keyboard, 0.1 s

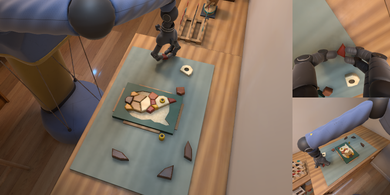R 100 859 835, 0 100 0, 85 0 52, 19, tips 0 -23 159, 15 19 160, -15 19 160. Base. Camera 893, 0 83 56, 100 0 0

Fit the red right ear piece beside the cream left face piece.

> x15 index 0 1 0
